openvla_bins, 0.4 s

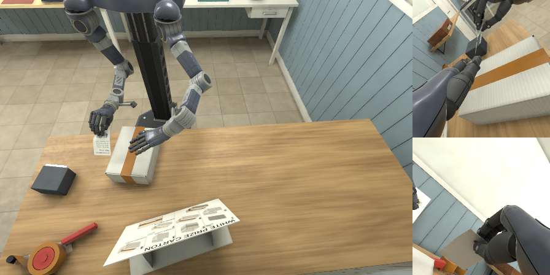R -459 -19 878, -10 98 -14, 5 -14 -99, 0, tips 15 42 123, 21 53 124, 4 52 125, -12 49 121, -27 50 109. L -236 36 904, -21 56 80, 95 -8 30, 27, tips 55 -104 74, 27 -143 97, 5 -150 106, -18 -145 98, -40 -124 84. Base. Camera 1745, 3 -54 -84

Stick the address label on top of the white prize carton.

159 130 134 128 128 128 1 128 128 128 128 128 128 128 128 128 128 128 128 128 128 128 132 146 129 128 133 135 73 128 128 128 128 128 128 128 128 128 128 128 128 128 128 128 128 128 128
